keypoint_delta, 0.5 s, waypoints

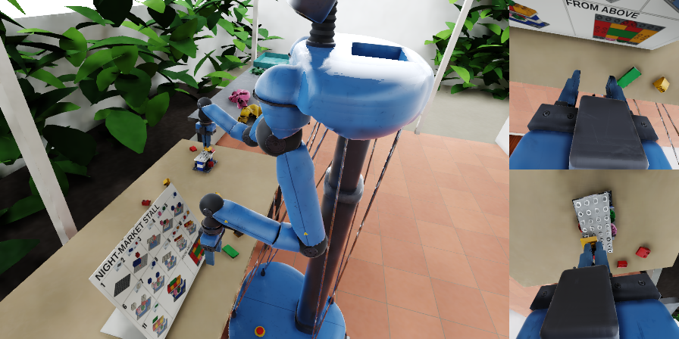R -221 767 1391, 0 100 -1, -95 0 31, 9. L -102 811 683, 0 100 0, 28 0 96, 50. Base. Camera 898, 3 55 83, 100 -5 0

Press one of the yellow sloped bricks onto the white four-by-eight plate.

R501517500491500502506500497 L500500500 B500500500
